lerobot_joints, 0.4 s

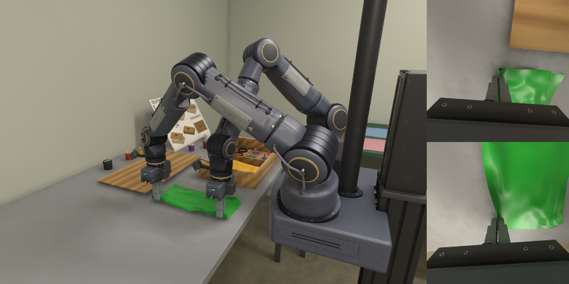R joints -48 64 2 98 -26 36 73, 321 135 20, 0 0 -100, 0 -100 0, 2. L joints -6 59 0 78 -27 48 25, 563 134 22, 0 0 -100, 0 -100 0, 2. Torso joints 530. Base. Camera -12 876 510, 42 -86 -30, -90 -44 1
{"right_j1.pos": -48.2, "right_j2.pos": 64.1, "right_j3.pos": 1.8, "right_j4.pos": 98.4, "right_j5.pos": -25.9, "right_j6.pos": 35.8, "right_j7.pos": 72.8, "right_grip.pos": 2, "left_j1.pos": -5.8, "left_j2.pos": 59.4, "left_j3.pos": 0.1, "left_j4.pos": 77.6, "left_j5.pos": -27.1, "left_j6.pos": 48.4, "left_j7.pos": 24.9, "left_grip.pos": 2, "t1.pos": 530.3, "forward.pos": 0.0, "left.pos": 0.0, "turn_left.pos": 0.0}

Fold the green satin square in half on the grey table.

{"right_j1.pos": -48.2, "right_j2.pos": 63.9, "right_j3.pos": 1.7, "right_j4.pos": 98.6, "right_j5.pos": -26.0, "right_j6.pos": 35.7, "right_j7.pos": 72.8, "right_grip.pos": 3, "left_j1.pos": -6.0, "left_j2.pos": 59.6, "left_j3.pos": 0.1, "left_j4.pos": 77.3, "left_j5.pos": -27.1, "left_j6.pos": 48.6, "left_j7.pos": 25.0, "left_grip.pos": 3, "t1.pos": 530.2, "forward.pos": 0.0, "left.pos": 0.0, "turn_left.pos": 0.0}
